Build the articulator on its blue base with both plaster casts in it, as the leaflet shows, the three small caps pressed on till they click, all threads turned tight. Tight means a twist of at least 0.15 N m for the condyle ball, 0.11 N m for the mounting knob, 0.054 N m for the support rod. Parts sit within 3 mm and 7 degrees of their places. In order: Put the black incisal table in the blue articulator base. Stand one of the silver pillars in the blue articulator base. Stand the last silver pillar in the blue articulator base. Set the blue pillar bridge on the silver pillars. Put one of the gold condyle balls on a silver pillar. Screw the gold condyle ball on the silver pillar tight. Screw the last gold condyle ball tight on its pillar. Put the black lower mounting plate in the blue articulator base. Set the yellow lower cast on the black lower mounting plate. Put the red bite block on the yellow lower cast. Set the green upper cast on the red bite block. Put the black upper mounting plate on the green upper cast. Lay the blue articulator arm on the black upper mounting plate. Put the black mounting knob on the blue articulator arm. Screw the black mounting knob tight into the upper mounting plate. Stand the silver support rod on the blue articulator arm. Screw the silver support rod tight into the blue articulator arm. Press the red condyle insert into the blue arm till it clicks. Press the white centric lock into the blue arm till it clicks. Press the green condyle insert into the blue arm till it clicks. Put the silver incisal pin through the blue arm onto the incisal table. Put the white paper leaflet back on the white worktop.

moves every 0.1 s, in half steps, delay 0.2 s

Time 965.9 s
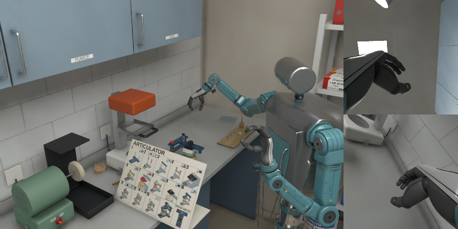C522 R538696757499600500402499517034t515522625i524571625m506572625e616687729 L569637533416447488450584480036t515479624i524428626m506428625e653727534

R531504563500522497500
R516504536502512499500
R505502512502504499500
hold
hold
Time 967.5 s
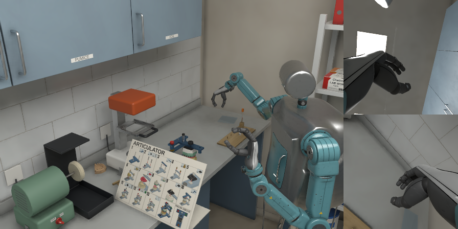C522 R583696766500600500416500555034t515522625i524571625m506572625e646685706 L550637529415447508447584493036t515479624i524428626m506428625e629727508

B511534451
B508525465
B504514480
hold
hold
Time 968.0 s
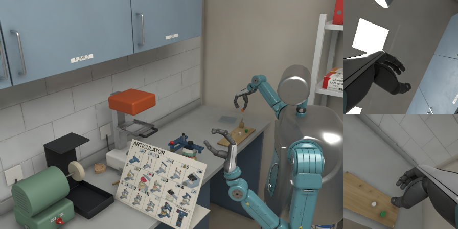C522 R611696755500600500428500569034t515522625i524571625m506572625e660685688 L534637529419447524446584503036t515479624i524428626m506428625e610727495

hold
hold
hold
hold
hold
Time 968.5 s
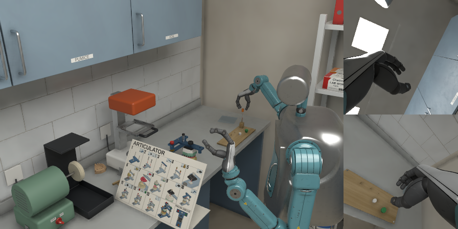C522 R611696756500600500428500570034t515522625i524571625m506572625e660685688 L534637529419447524446584503036t515479624i524428626m506428625e611727495

R498530501t500501500
R497560500t500507499i500497500m500496499
R496586501t500502500i500498500m500498500
R494598502t500506499i500497500m500497499
R494602499t500499500i500499500m500499500
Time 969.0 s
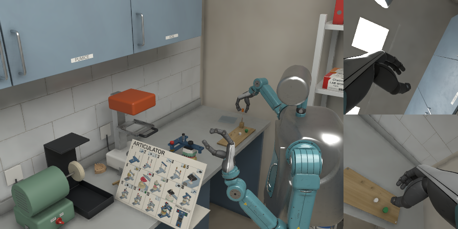C522 R611704756501600500428500570029t515526624i524570625m506570625e660690685 L534637529419447524446584503036t515479624i524428626m506428625e611727495

R494594499
R496576501500498503500
R497552500
R499526498500500500500
R500510500
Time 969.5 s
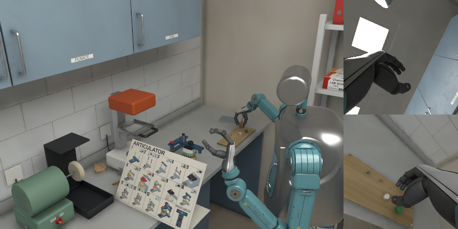C522 R610729756500600499428500569028t515526624i524568625m506569625e660699679 L534637529419447525446584503036t515479624i524428626m506428625e611727495

hold
hold
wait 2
R502518499
R503538500
R503546500
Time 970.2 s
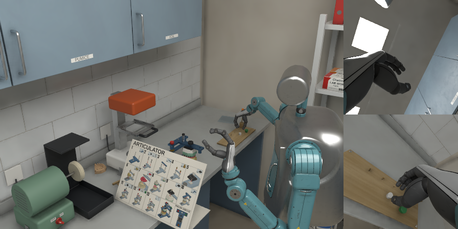C522 R610731756500600500428500569028t515525624i524568625m506569625e659699679 L534637529419447525446584503036t515479624i524428626m506428625e611727495

R502542499501500502500
R500526500
R500508500
hold
hold
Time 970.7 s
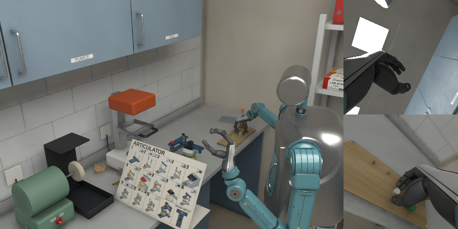C522 R610741756499600500428500569028t515525624i524568625m506569625e659702677 L534637529419447525446584503036t515479624i524428626m506428625e611727495

Rt500502500i500498500m500498500
Rt500507500i500492500m500492500
Rt500511500i500489500m500489500
Rt500502500i500499500m500499500
Rt500508498i499497499m500497499
Rt501514495i499494497m500495497
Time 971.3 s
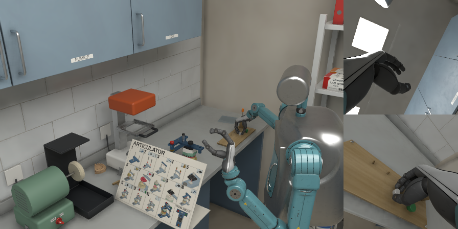C522 R610740756499600500428500569013t515532624i524561626m506561625e659702677 L534637529419447525446584503036t515479624i524428626m506428625e611727495

R500496500t502518494i499490497m500491497
R500478500
R496456498502498499500
R479440484500490500500i498491497m499493497
R458432467500484500500
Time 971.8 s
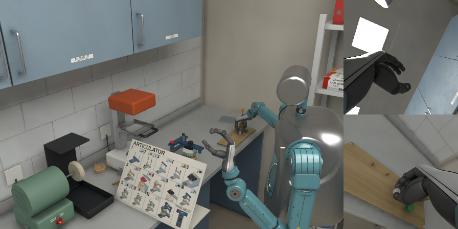C522 R610736755500600500427499569009t516536623i524560625m507560625e659701677 L534637529419447525446584503036t515479624i524428626m506428625e611727495

R438442453500480500500
R425454443499478498500
R418462438497478500500
R417462437498480501500
R419462437498480501500
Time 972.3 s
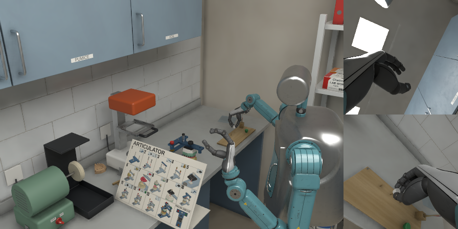C522 R593721742500600500416500554009t516536623i524560625m506559624e657699680 L534637529419447524446584503036t515479624i524428626m506428625e611727495

R418460438500478500500
R418462438500478500500
R418462438498478501500
R418462438498478501500
R418460438498480501500
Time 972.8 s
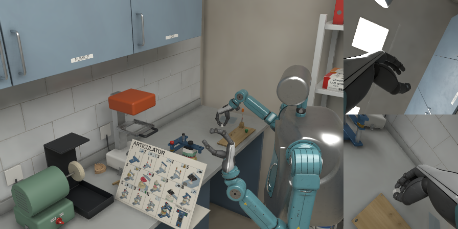C522 R571711725501600501407500537009t516536623i524560625m506559624e649695685 L534637529419447524446584503036t515479624i524428626m506428625e611727495

R418460438498480501500
R418462438500478503500
R418462438500478503500
R418462438498478501500
R418462438498478501500
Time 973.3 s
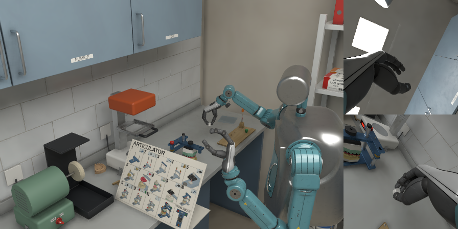C522 R549700707500600501402500518009t516536623i524560625m506559624e633688689 L534637529419447524446584503036t515479624i524428626m506428625e611727495

R417462437498480501500
R417462437498480501500
R418460438500478503500
R418462438501478502500
R418464438501480502500
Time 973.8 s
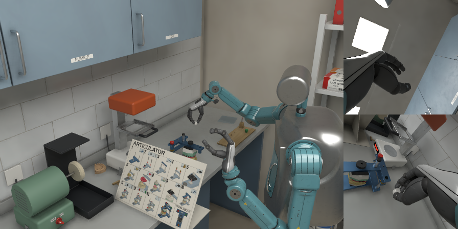C522 R527690690500600500400500498009t516536623i524560625m506559624e609682685 L534637529419447524446584503036t515479624i524428626m506428625e611727495

R417470437500480500500
R422486440498478501500
R446528456500480503500
R472568479501482502500
R491574495501488502500
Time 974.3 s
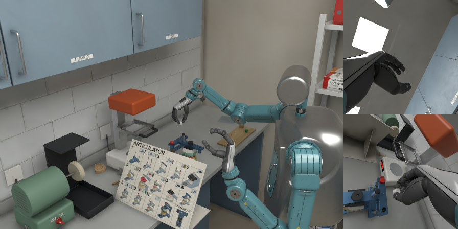C522 R507686674500600500402500478009t516536623i524560625m506559624e591675675 L533637529419447524446584503036t515479624i524428626m506428625e611727495

R497554500498492501500
R500528500
hold
hold
hold
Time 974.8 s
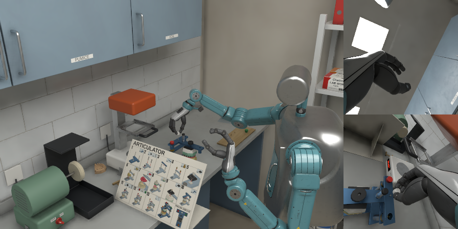C522 R506698673500600500404500472009t516536623i524560625m506559624e592681674 L534637529419447525446584503036t515479624i524428626m506428625e611727495

hold
R501512502500500503500
R501524502499500506500
R501528502499500506500
R501526502
hold
R500506500
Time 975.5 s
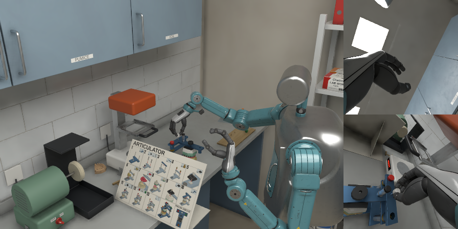C522 R506703673497600499404497472009t516536623i524560625m506559624e595684674 L534637529419447525446584503036t515479624i524428626m506428625e611727495

hold
R500500500
hold
R500500500
R499504498500500503500
R499506498
R500508500t501514495i498490497
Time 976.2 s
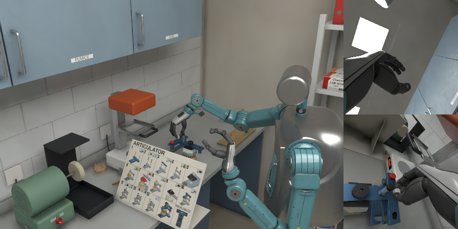C522 R506704673497600499404496472009t516536623i524560625m506559624e595685674 L534637529419447525446584503036t515479624i524428626m506428625e611727495

R501510502
R501510502
R500506500
hold
hold
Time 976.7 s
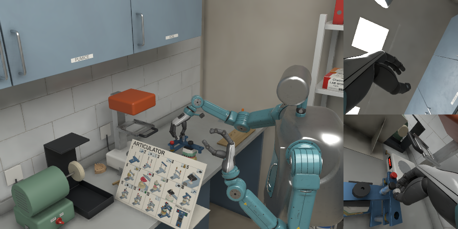C522 R506707673496600499404496472009t515536623i524560625m506559624e596686674 L534637529419447525446584503036t515479624i524428626m506428625e611727495

Rt503523491i497486495m500490495
Rt503525489i497485494m500488494
R500502500t503526488i497484493m500487494
R500504500
R500506500
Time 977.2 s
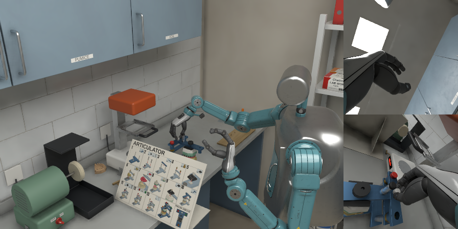C522 R506707673496600499404496472008t515536623i524560625m506559624e596686674 L534637529419447525446584503036t515479624i524428626m506428625e611727495

R500510500
R500514500
R500518500
R500522500
R500524500
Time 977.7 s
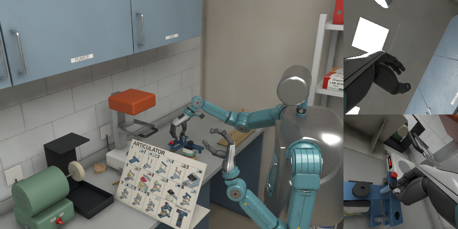C522 R506707673495600499404495472008t515536623i524559625m507559624e596687674 L534637529419447524446584503036t515479624i524428626m506428625e611727495

R500526500
R500528500
R500530500
Rt504528488i497487495
hold
